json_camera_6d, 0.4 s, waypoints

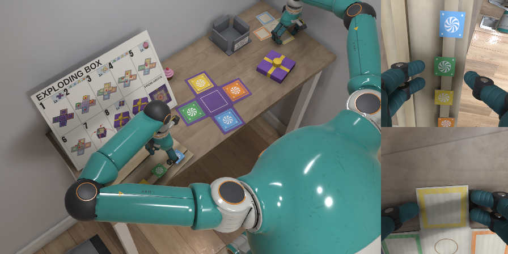R 387 -364 1670, 1 53 85, -85 45 -28, 57, tips 0 -38 136, 12 37 137, -12 37 137. L -90 88 1284, -1 53 85, 75 57 -34, 47, tips 0 32 145, 12 -31 147, -12 -31 147. Base. Camera 2021, 0 -52 -85
{"right": {"position": [0.387, -0.364, 1.670], "rotation": [0.533, 0.716, -0.450, -0.846, 0.455, -0.277], "gripper": 0.057, "thumb": [0.000, -0.038, 0.136], "index": [0.012, 0.037, 0.137], "middle": [-0.012, 0.037, 0.137]}, "left": {"position": [-0.090, 0.088, 1.284], "rotation": [0.662, -0.635, 0.398, 0.749, 0.566, -0.344], "gripper": 0.047, "thumb": [0.000, 0.032, 0.145], "index": [0.012, -0.031, 0.147], "middle": [-0.012, -0.031, 0.147]}, "base": [0.000, 0.000, 0.000]}

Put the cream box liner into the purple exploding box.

{"right": {"position": [0.387, -0.360, 1.676], "rotation": [0.534, 0.714, -0.453, -0.845, 0.455, -0.280], "gripper": 0.035, "thumb": [0.000, -0.030, 0.133], "index": [0.012, 0.031, 0.135], "middle": [-0.012, 0.031, 0.135]}, "left": {"position": [-0.090, 0.087, 1.284], "rotation": [0.662, -0.635, 0.398, 0.749, 0.566, -0.345], "gripper": 0.047, "thumb": [0.000, 0.033, 0.145], "index": [0.012, -0.031, 0.147], "middle": [-0.012, -0.031, 0.147]}, "base": [0.000, 0.000, 0.000]}
